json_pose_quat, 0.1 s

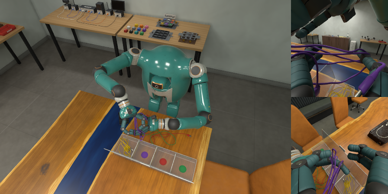R 625 41 1176, 50 61 -61, 77 -63 0, 36, tips 0 -27 129, 12 26 130, -12 26 131. L 558 -17 1130, 37 -92 7, -93 -38 -1, 89, tips 0 54 145, 12 -52 147, -12 -52 147. Base. Camera 1057 302 2017, -60 -28 -75, -37 93 -4
{"right": {"position": [0.625, 0.041, 1.176], "rotation": [0.190, -0.812, -0.384, -0.396], "gripper": 0.036, "thumb": [0.000, -0.027, 0.129], "index": [0.012, 0.026, 0.130], "middle": [-0.012, 0.026, 0.131]}, "left": {"position": [0.558, -0.017, 1.130], "rotation": [0.407, 0.565, -0.383, 0.607], "gripper": 0.089, "thumb": [0.000, 0.054, 0.145], "index": [0.012, -0.052, 0.147], "middle": [-0.012, -0.052, 0.147]}, "base": [0.000, 0.000, 0.000]}

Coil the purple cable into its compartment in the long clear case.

{"right": {"position": [0.619, 0.035, 1.189], "index": [0.012, 0.027, 0.130], "middle": [-0.012, 0.026, 0.130]}, "left": {"gripper": 0.090, "thumb": [0.000, 0.054, 0.146], "index": [0.012, -0.053, 0.146], "middle": [-0.012, -0.053, 0.147]}}
